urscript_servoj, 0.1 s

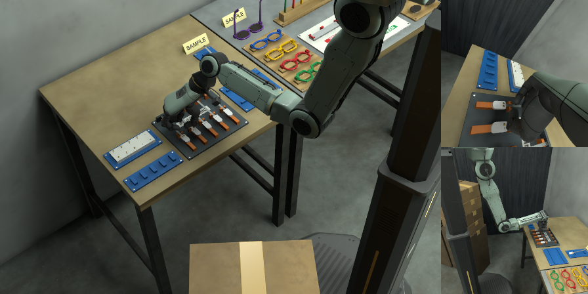R joints 2 9 89 27 -73 -50, 596 86 32, 0 0 -100, 70 72 0, 3, tips 22 40 129, 24 72 131, 8 52 89, -13 49 79. Torso joints 741. Base. Camera -288 944 1324, 43 -50 -75, -80 -60 -5
servoj([0.0318, 0.1598, 1.5498, 0.4794, -1.2780, -0.8731])
rq_move(249)
set_thumb([0.022, 0.040, 0.129])
set_index([0.024, 0.072, 0.131])
set_middle([0.008, 0.052, 0.089])
set_ring([-0.013, 0.049, 0.079])
set_torso([0.741])
set_base([0.000, 0.000, 0.0000])

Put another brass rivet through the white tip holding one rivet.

servoj([-0.0467, 0.2557, 1.4207, 0.4530, -1.2104, -0.8172])
set_thumb([0.022, 0.041, 0.129])
set_middle([0.007, 0.052, 0.089])
set_ring([-0.013, 0.048, 0.079])
